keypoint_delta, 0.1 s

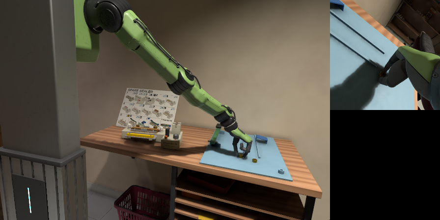R 385 390 925, 0 100 0, 96 0 -28, 7, tips 15 30 125, 15 61 126, 6 44 68, -10 41 59. Base. Camera 1235, 1 20 98, 100 -4 0

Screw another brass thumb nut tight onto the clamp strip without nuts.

R497485504512501491498500495t501509497i501491498m500500497r500501499
